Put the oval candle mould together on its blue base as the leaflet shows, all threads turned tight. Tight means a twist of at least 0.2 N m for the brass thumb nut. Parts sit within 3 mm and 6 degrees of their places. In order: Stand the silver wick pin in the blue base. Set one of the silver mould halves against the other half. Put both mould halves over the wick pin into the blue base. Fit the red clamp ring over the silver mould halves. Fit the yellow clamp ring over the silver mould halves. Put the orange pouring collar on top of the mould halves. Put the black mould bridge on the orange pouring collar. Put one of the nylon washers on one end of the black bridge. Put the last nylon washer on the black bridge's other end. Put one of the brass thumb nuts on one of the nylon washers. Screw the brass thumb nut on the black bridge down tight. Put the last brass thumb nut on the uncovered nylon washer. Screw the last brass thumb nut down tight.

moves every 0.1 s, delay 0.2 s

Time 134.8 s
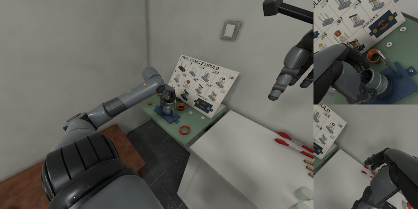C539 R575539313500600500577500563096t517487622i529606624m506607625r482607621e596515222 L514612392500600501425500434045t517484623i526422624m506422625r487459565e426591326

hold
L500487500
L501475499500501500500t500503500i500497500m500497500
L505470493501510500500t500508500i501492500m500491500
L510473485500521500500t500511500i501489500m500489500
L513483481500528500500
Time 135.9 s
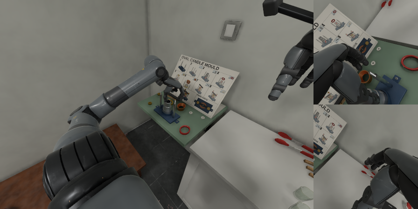C539 R575539313500600500577500563096t517487622i529606624m506607625r482607621e596515222 L522599381500600501401500487068t517495623i527411624m506411625r487460566e432585333

L515504478500533500500
L514508479499533500500
L513514481499532500500
L513520483500532500500
L512526484500533500500
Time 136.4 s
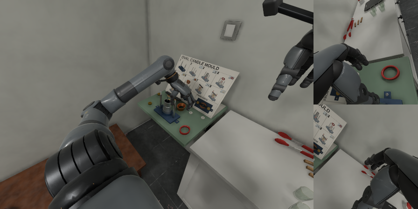C539 R575539313500600500577500563096t517487622i529606624m506607625r482607621e596515222 L529601370500600500410500543068t517495623i527411624m506411625r487460566e440585338

L511531484500533500500
L511533484500532500500e522500506
L510533486500530500500e519493508
L506529491500520500500e512493506
L503523496500509500500e505499501
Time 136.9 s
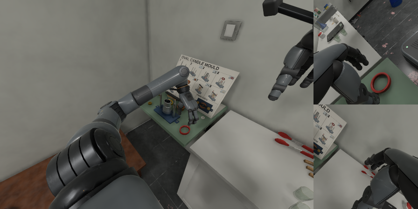C539 R575539313500600500577500563096t517487622i529606624m506607625r482607621e596515222 L536618360500600500457500590068t517495623i527411624m506411625r487460566e455586342

L500513499
hold
L500501500
hold
L500501500
